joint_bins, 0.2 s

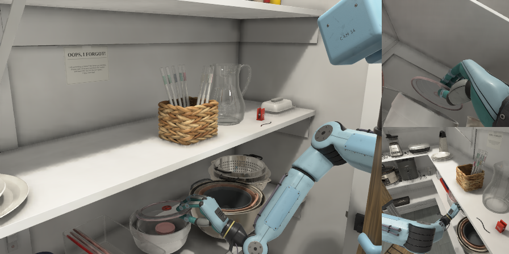R joints -9 91 40 102 -56 -89 -34, 606 471 1096, 47 86 -21, 10 18 98, 6, tips 15 35 124, 20 56 125, 4 55 125, -13 54 121, -27 52 109. Torso joints 890. Camera -336 491 1614, 96 -5 -26, -5 -100 0

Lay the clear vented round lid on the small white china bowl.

126 130 127 122 130 133 131 0 128 128 128 128 128 128 128 128 128 128 128 128 128 128 128 128
